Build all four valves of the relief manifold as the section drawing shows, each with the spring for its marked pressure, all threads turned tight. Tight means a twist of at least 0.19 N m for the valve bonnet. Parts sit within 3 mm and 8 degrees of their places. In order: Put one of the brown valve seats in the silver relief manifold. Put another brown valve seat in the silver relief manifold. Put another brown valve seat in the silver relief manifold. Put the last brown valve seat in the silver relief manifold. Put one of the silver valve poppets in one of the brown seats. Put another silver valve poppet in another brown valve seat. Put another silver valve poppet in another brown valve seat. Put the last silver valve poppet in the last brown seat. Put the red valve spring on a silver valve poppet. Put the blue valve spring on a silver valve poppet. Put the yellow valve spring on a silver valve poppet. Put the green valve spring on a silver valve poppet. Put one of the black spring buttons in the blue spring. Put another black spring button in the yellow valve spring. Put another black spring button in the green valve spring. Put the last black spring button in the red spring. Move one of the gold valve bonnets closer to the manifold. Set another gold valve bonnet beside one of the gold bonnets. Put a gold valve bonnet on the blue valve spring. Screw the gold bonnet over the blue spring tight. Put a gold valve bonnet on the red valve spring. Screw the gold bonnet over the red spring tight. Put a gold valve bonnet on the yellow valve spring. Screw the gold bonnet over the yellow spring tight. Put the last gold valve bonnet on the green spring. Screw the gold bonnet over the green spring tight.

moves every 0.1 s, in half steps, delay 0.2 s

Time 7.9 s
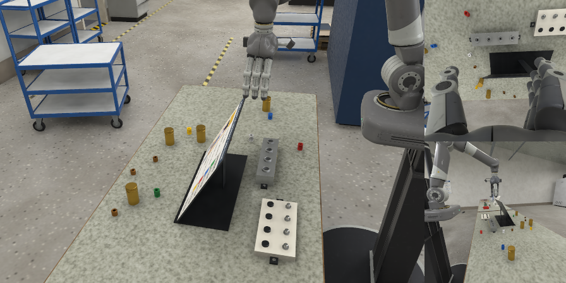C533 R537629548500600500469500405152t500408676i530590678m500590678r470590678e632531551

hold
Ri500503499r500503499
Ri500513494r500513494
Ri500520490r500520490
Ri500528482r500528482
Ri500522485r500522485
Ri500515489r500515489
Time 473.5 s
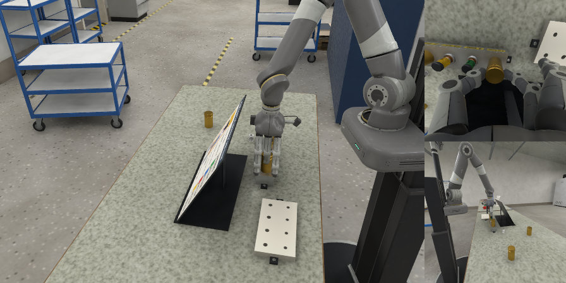C533 R543687522500600500483500401032t500470675i530597675m500526678r470599675e598541553

hold
hold
R505500496501502498500
hold
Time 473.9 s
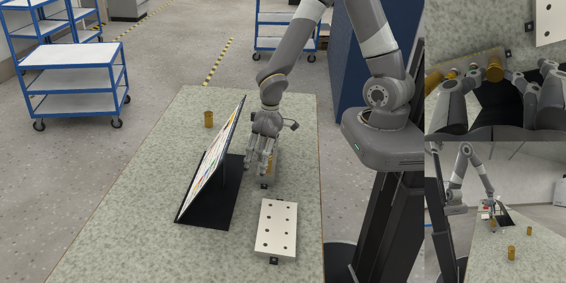C533 R543687523500600500449500414032t500470676i530595676m500525678r470595676e598540550

hold
Rt500518494m500474490
Rt500506498m500491497
Rt500499500m500501500
Rt500498500m500502500
Rt500497500m500503500
Rt500496500m500503500
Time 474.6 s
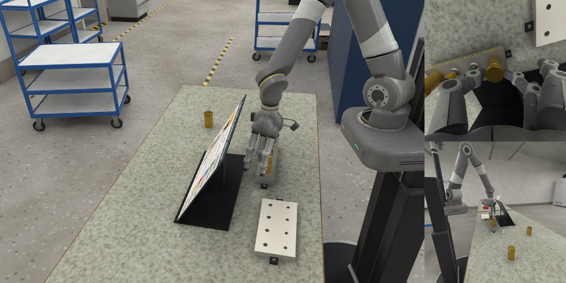C533 R543687523500600500448500414034t500469676i530595676m500526678r470595676e598540550

Rt500492500i500514493m500510500r500515492
Ri500517491m500508500r500519489
Rt500496500i500521488r500519489
Rt500499500i500516489r500516489
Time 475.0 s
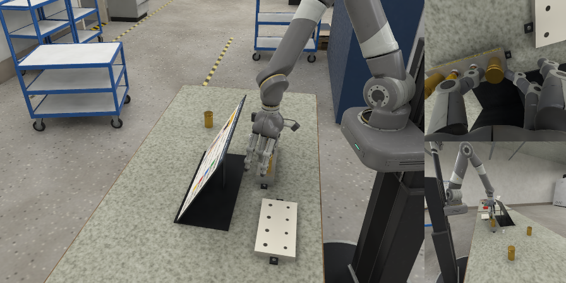C533 R543687522500600500448500415043t500464676i530597675m500531678r470597675e598540550

R500496500i500513490r500512491
R500484500r500508493
R500472500
R502460504i500504496r500503497
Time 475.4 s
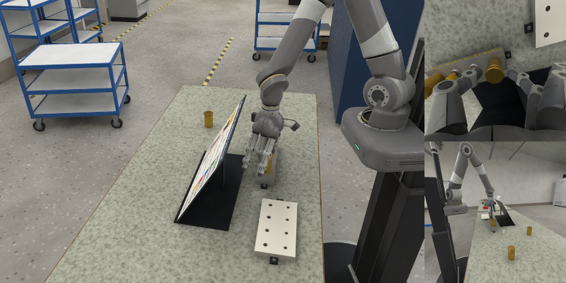C533 R543687522500600500448500415053t500460676i530619662m500537678r470620661e598540550

R505456512500502500500r500504497
R508464533500506500500i500503497r500504496
R516478556500512500500i500505496r500503497
R522488580498520499500r500501499
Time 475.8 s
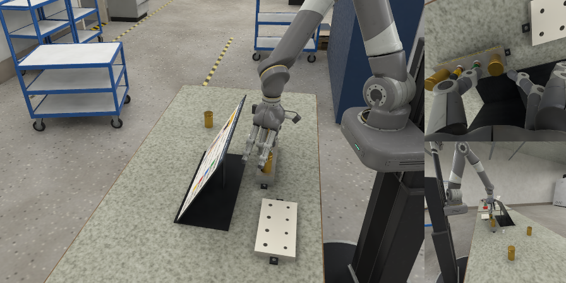C533 R544678523500600500448500415053t500460676i530622660m500537678r470622659e606536547

R525494596498528499500i500503497
R523498602500532500500
R522500601501536498500
R519502597501536498500
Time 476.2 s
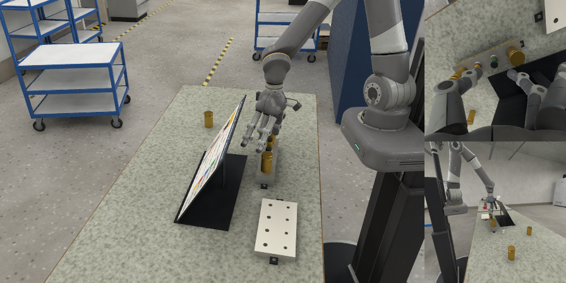C533 R548675540500600500436500423053t500460676i530625656m500537678r470625657e615534547

R514504594503536499500e512508528
R509506591503536499500
R504508588502536501500
R490508584502536501500
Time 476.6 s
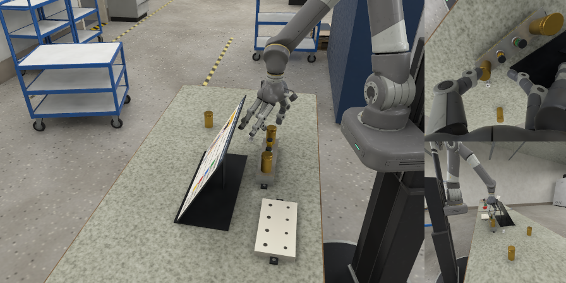C533 R551675559500600499419500441053t500460676i530625657m500537678r470625657e619535551

R477508579501536498500
R458510571501536498500
R443510562502536501500
R431508550502534501500
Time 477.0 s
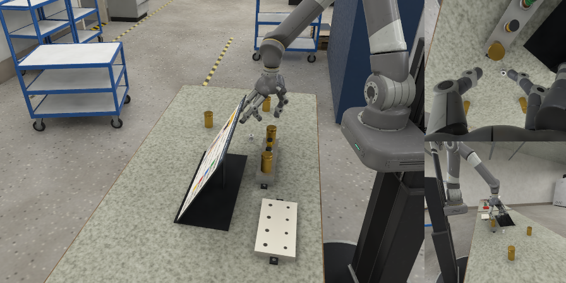C533 R550677581500600499405500469053t500460676i530625657m500537678r470625657e617539561

R424508543502536501500e451538536
R420510541503536499500e448540532
R421508544502534501500
R418506549502534501500
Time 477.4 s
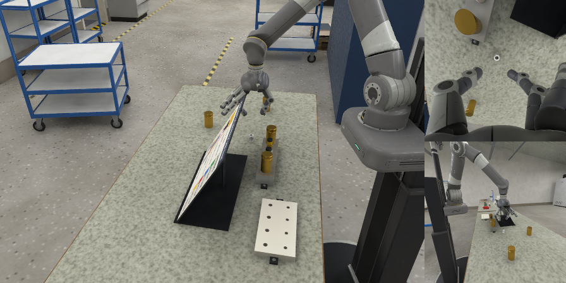C533 R537679592500600499400500493053t500460676i530625657m500537678r470625657e607547570

R416508552502536501500
R414510556502536501500
R413508560502532501500
R415508561502528504500
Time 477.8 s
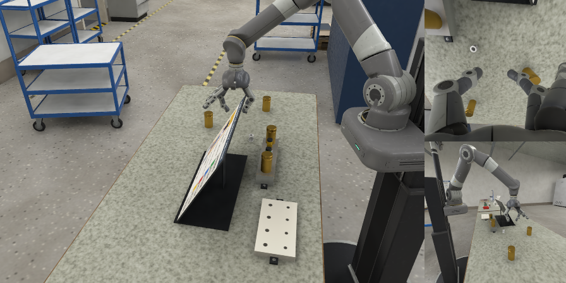C533 R517681604501600499403501525053t500460676i530625657m500537678r470625657e594558576

R422510558502526504500
R436508550502520501500
R450506538502512501500
R467506525
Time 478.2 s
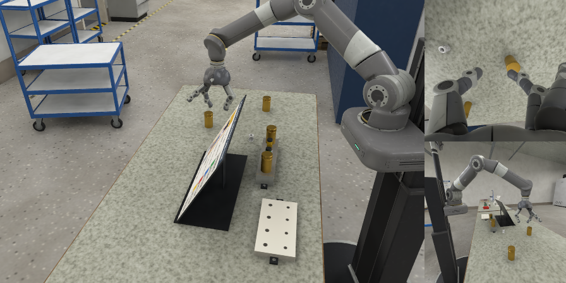C533 R499683617501600499412501547053t500460676i530625657m500537678r470625657e580573579

R482504515
R489502510
R492502505
R496502500
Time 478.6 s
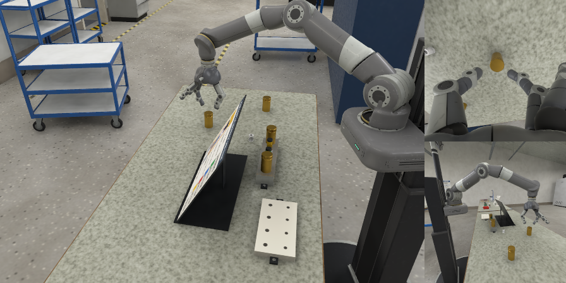C533 R491685623501600500414501552053t500460676i530625657m500537678r470625657e573582580

R498500499
hold
hold
R500510500
